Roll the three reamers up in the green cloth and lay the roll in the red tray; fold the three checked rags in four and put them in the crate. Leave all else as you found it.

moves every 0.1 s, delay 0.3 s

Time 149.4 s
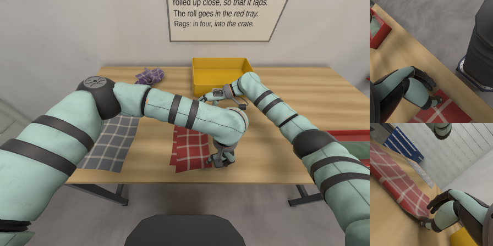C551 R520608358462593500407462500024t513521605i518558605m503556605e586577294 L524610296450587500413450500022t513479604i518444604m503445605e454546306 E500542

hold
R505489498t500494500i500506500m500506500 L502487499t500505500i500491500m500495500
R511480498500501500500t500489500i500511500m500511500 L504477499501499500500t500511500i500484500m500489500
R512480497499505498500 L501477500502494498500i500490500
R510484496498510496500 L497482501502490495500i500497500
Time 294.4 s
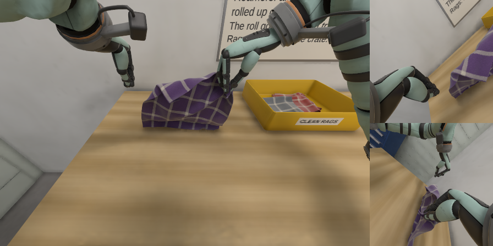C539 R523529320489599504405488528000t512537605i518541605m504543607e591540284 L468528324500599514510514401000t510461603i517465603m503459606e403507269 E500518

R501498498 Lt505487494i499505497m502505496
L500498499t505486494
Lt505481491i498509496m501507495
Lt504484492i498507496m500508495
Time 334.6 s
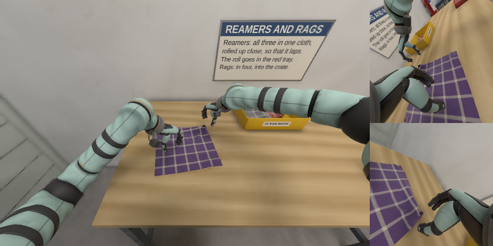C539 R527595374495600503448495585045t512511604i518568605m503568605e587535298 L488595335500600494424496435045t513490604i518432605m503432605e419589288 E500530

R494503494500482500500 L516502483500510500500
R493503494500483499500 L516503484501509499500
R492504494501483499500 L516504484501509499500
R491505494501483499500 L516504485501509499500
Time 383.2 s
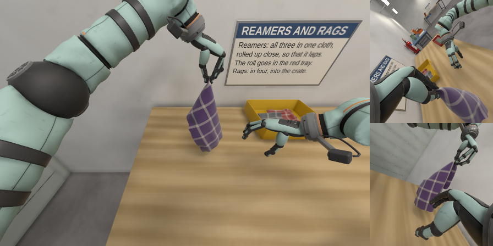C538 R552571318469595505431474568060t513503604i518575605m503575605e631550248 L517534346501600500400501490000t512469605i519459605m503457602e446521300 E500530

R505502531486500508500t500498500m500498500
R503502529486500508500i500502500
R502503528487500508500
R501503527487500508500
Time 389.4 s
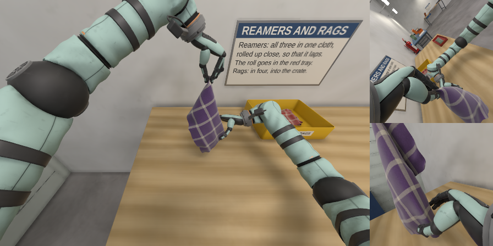C539 R529588346434550444435500576046t513510605i518568605m503568605e594584285 L517534345501600500400501490000t512469605i519459605m503457602e446521299 E500530

Rt500504499i500496499m500497499
Rt501516496i499490497m500494498
Rt502523493i499485496m500492498
Rt501515496i500490498m500494499
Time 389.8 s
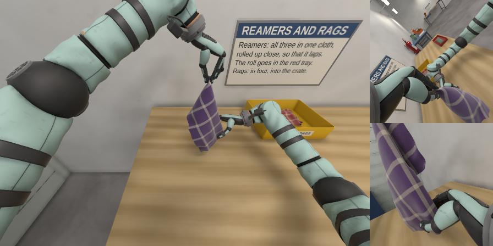C539 R529588346434550444435500576030t513517605i518559606m503560605e594584285 L517534345501600500400501490000t512469605i519459605m503457602e446521299 E500530

Rt500504499i500497500
Rt500497502
Rt499494502i500502501m500500501
Rt499494502
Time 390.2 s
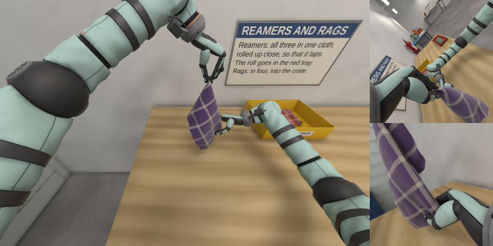C539 R529588346434550444435500576004t514534600i517548602m504554604e594584285 L517534345501600500400501490000t512469605i519459605m503457602e446521299 E500530

Rt499495502i500502501
Ri500502501
Rt500497501
hold
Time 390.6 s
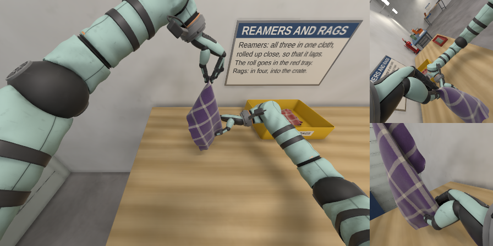C539 R529588346434550444435500576008t513531602i517549604m504553604e594584285 L517534345501600500400501490000t512469605i519459605m503457602e446521299 E500530

hold
Rm500500501
hold
hold
Rt501507498i500496499m500497499
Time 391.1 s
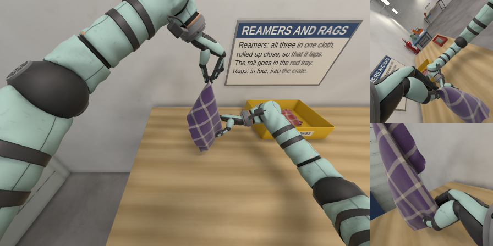C539 R529588346434550444435500576013t513526604i517551605m503553605e594584285 L517534345501600500400501490000t512469605i519459605m503457602e447521299 E500530

Rt502516495i500490497m500494498
Rt503524490i499484494m500491496
Rt502520491
Ri500487494m500495498
Rt503518491i501486494
Rt503519491i500485494m501495499
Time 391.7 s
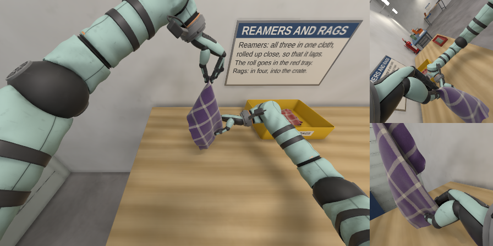C539 R529588346434550444435500576000t513535602i516546604m503546603e594584285 L517534345501600500400501490000t512469605i519459605m503457602e447521299 E500530

Rm501495498
Rt502518491
Rt502519491i494487494m500494498
hold
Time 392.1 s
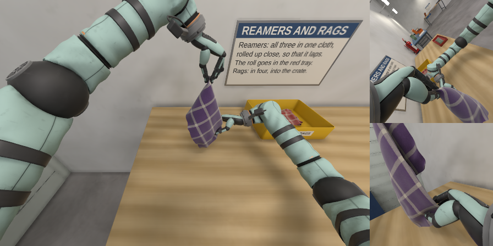C539 R529588346434550444435500576000t514537601i522545604m504545603e594584285 L517534345501600500400501490000t512469605i519459605m503457602e446521299 E500530

Rm500493497
Rt503519490i493487494m500492497
hold
hold
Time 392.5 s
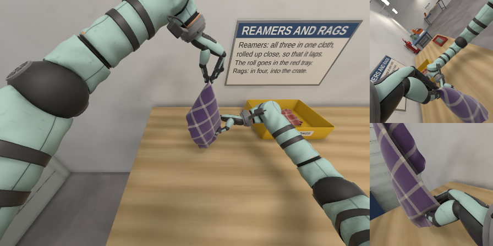C539 R529588346434550444435500576000t513538602i523543604m504545604e594584285 L517534345501600500400501490000t512469605i519459605m503457602e446521299 E500530

Rt503520490i494486493m501492496
hold
hold
Rt504520489i496484492
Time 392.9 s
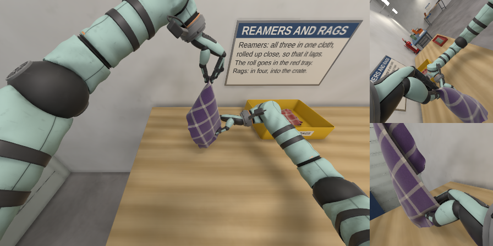C539 R529588346434550444435500576000t513538602i522543604m503545604e594584285 L517534345501600500400501490000t512469605i519459605m503457602e446521299 E500530

R500498498m500491496 L497499498500499500500
R502497498501501498500 L496499497500496500500
R503496498502502496500 L494499495500492500500
R504495497503502495500i497483492 L492499493500490500500e483496500
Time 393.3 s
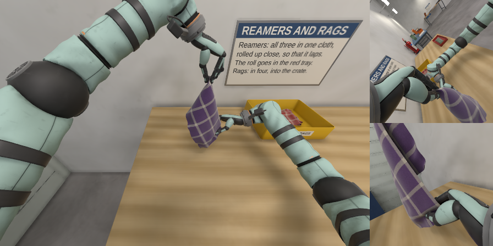C539 R529588346434550444435500576000t511538602i519544605m504545605e594584285 L517534345501600500400501490000t512469605i519459605m503457602e446521299 E500530

R505494497503502495500t505521489 L491499492499489499500
R506494497503503494500 L490500491499487499500
R506494496503503494500m502491496 L490502491500486499500
R506494495504503494500i497482491 L490503491500486499500
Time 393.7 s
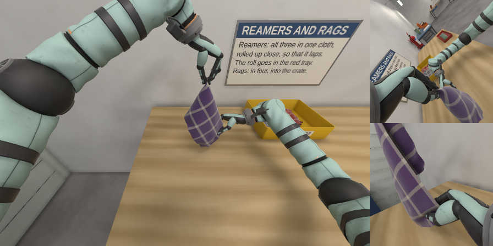C539 R531587346436556448437501578000t511538602i519544605m502545605e596583284 L515534343500600500403500478000t512469605i519459605m503457602e440520299 E500530

R505494495504503494500 L490503491499487500500
R505494495503503493500 L491504490499487500500
R505494495503503493500m501490495 L491504489499486499500
R505494495504503494500t505522488 L490504490499486499500
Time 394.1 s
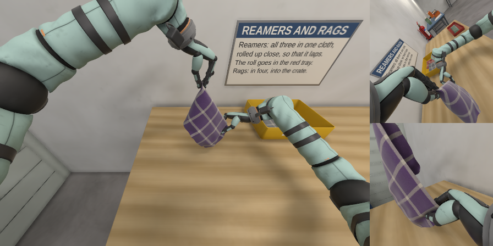C539 R534585345439564454441502581000t511538602i519543605m503545605e601581282 L511536340502600500410502457000t512469605i519459605m503457602e430519298 E500530

R505494495504503494500 L490505489499486500500
R505494494503502494500 L490506488499486500500
R505494493503502493500 L490507488500486500500
R504495493504503493500 L490508488500486499500
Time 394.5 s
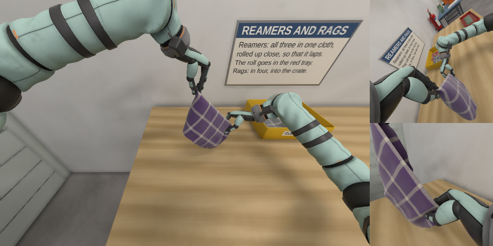C539 R537584344443572461446503584000t511538602i519543605m503544605e605578280 L507538336503600499421502439000t512469605i519459605m503457602e423516295 E500530

R504495492504503494500 L490509487499486499500
R504495491503503494500 L490510486499486500500
R504495491503503493500 L490511486500486500500
R504495491504503493500 L490512486500487500500
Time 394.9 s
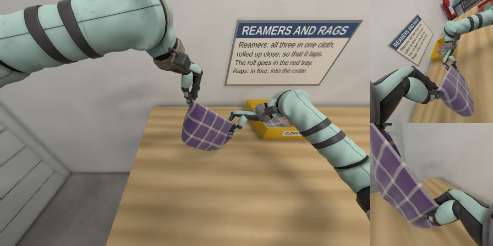C539 R540582341450580467450504586000t511538602i519543605m503544605e609575278 L503543331504600500436502423000t512469605i519459605m503457602e417513292 E500530

R503495491504503494500 L490512486499487500500
R502496491503503494500 L491512486499486500500
R502496491503503494500 L492512487499486500500
R501496491503503494500 L492513487499486500500
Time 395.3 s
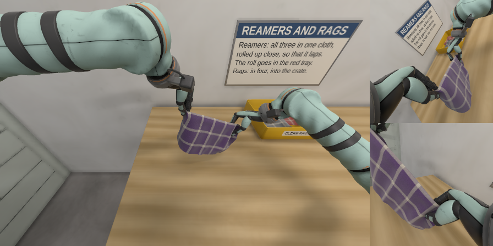C539 R542581338457586474455504589000t511538602i519543605m503544605e613572275 L499549325504600500454502411000t511469605i519459605m503456603e413510288 E500530

R501497490503502493500 L493513487500486499500
R501497490504502493500 L493513486500486499500
R501496490504503494500 L493514486499486500500
R500496490503503494500 L493515487499486500500
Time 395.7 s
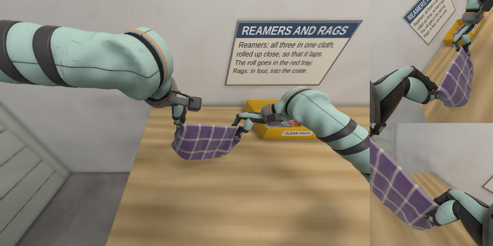C539 R543580335463591480459503591000t511538602i519543605m503544605e616569273 L496554321505600500472501404000t511469605i519459605m503456603e413506286 E500530

R500497490503503493500 L493515487499486500500
R500497490504503493500e502496499 L494516486499486500500
R500497490503503494500 L495515487500487500500
R499498490502502495500 L495513489500489500500
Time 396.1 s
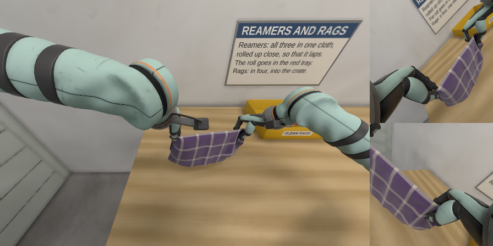C539 R544580331473595487464502593000t511538602i519543605m503544605e619565272 L493562315506600501497501400000t511469604i519459605m503456603e415503285 E500530

R499498492502501496500 L496510491500491500500
R499498494502501497500 L497508493500493500500
R499498496501501498500 L497505494499495500500
R499498498
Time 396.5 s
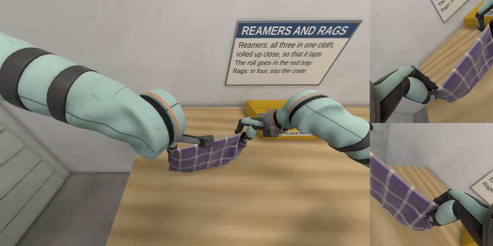C539 R544579327480598492467501594000t511538602i519544605m503544605e620562271 L491568310506600502513501401000t511468604i519459605m503456603e421499285 E500530

hold
hold
hold
hold
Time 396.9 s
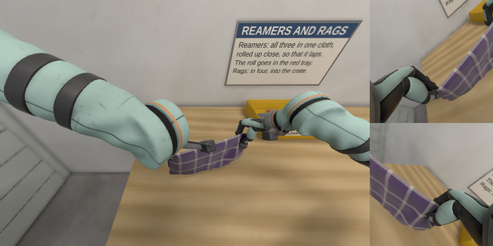C539 R544579326483598494469500595000t511538602i519544605m503544605e620561271 L490571308506600501521500402000t511468604i519459605m503456603e423498285 E500530

hold
hold
hold
hold
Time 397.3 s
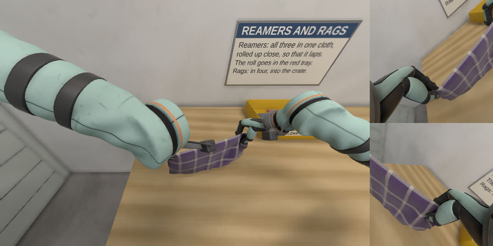C539 R544579326483598494468500595000t511538602i519544605m503544605e620561271 L490571308506600501521500402000t511468604i519459605m503456603e423498285 E500530

hold
hold
R499503499 L499504499
R499507499 L499509500
R499511499 L499513501
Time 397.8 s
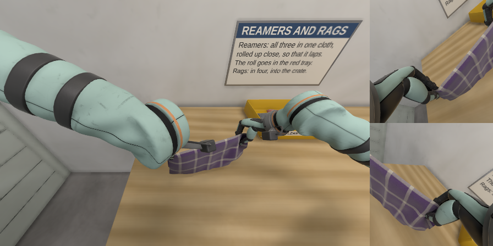C539 R544579326483598494468500595000t511538602i519544605m503544605e620561271 L490571308506600501521500402000t511468604i519459605m503456603e423498285 E500530

R499513500 L498515502
R498513501 L498515503
R498512502 L497514504
R498511502 L497513505
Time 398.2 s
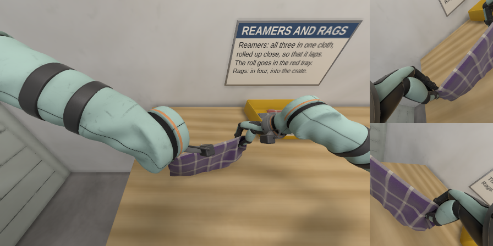C539 R544582326483598494468500595000t511538602i519544605m503544605e620563270 L490574309506600501521500402000t511468604i519459605m503456603e424500287 E500530

R498511502 L497512506
R498510503500500499500 L496510508499499499500
R497509504499500498500 L495509510497499499500
R496508507498500498500 L494508512497500500500
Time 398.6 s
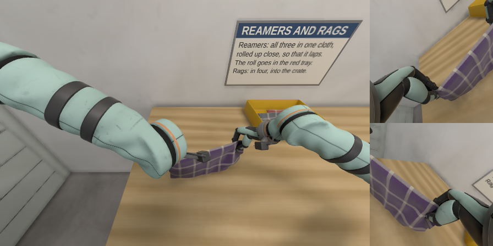C539 R544589327483598494468500595000t511538602i519544605m503544605e619567270 L489582311506600501521500402000t511468604i519459605m503456603e425505290 E500530

R495507510497500498500 L494508514497500500500
R495508510497500498500 L494508514496499499500
R495507510497500498500 L495508513496499499500
R496507510497500497500 L495508513497499500500
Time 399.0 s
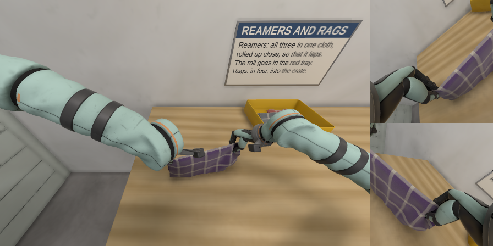C539 R543594330485598492468503595000t511538602i519544605m503544605e617570272 L488587316507600497522496402000t511468604i519459605m503456603e423510292 E500530

R496507510497500497500 L495509512496499500500
R496507510497500497500e487506511 L495509512496499499500
R495508510496500497500 L495509512496499499500
R495508510496500497500 L495509512496499499500
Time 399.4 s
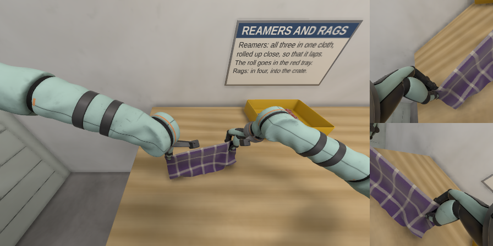C539 R541598335488598486468509594000t511538602i519544605m503544605e613571276 L486591322507599491523490403000t511468604i519459605m503456603e420515294 E500530

R496507509497500497500 L495509512496499499500
R496507509496500497500 L495510512495499499500
R496508509496500497500 L495510511495499499500
R496508510496500497500 L495510511494499499500
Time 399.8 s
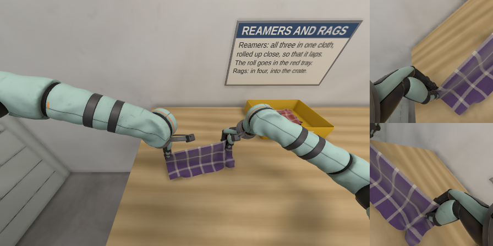C539 R540603339493598480469517593000t511538602i519544605m503544605e607573281 L484596328508598484524483405000t511468604i519459605m503456603e419520295 E500530

R495508510495499497500 L496510512494499499500
R495508509495499496500 L496510512494499499500
R496507509495500496500 L495510511494499499500
R496507510495500496500 L495509511495499499500
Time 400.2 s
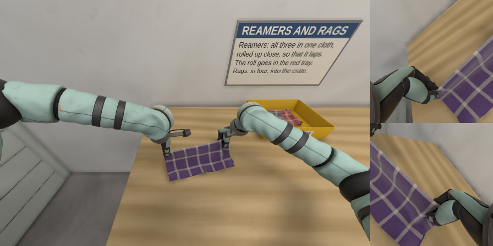C539 R538607344497596473469524592000t511538602i519544605m503544605e602573286 L482601333510596476525474407000t511468604i519459605m503456603e418525297 E500530

R495506510495499496500 L495509511495499499500
R495506510495499496500 L496509512495499499500
R496505511495500497500 L496510512495499499500
R496505512496500497500 L495509513495499499500
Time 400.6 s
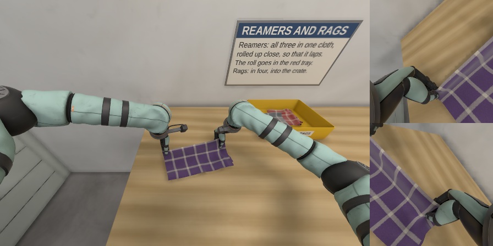C539 R537611349503594465470534589000t511538602i519544605m503544605e594572291 L480606338512594467526465410000t511468604i519459605m503456603e419531299 E500530

R495504512496499496500 L495508513495499499500
R495502512497499497500 L495508512497499499500
R495501511498500498500 L495507512498500499500t506471486
R496500509499500499500 L496505510498500500500
